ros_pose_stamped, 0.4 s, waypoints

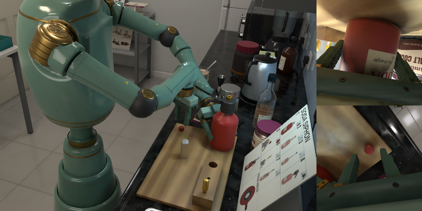R 430 11 63, 0 0 -100, -75 66 0, 42. L 592 -58 59, 44 -76 -48, 87 49 1, 92. Base. Camera 465 -1059 740, -11 86 -50, 99 15 4
right_pose: {position: {x: 0.4304, y: 0.0112, z: 0.0633}, orientation: {x: -0.412, y: 0.911, z: 0.002, w: 0.001}}
right_gripper: {position: 0.0425}
left_pose: {position: {x: 0.5923, y: -0.0578, z: 0.0595}, orientation: {x: 0.434, y: 0.741, z: -0.255, w: 0.443}}
left_gripper: {position: 0.0922}
base: {forward: 0.0000, left: 0.0000, turn_left: 0.000}

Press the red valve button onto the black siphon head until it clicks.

right_pose: {position: {x: 0.4319, y: 0.0126, z: 0.0255}, orientation: {x: -0.412, y: 0.911, z: 0.002, w: 0.001}}
left_pose: {position: {x: 0.5920, y: -0.0575, z: 0.0608}, orientation: {x: 0.434, y: 0.741, z: -0.256, w: 0.445}}
left_gripper: {position: 0.0819}
base: {forward: 0.0001, left: 0.0001, turn_left: 0.000}
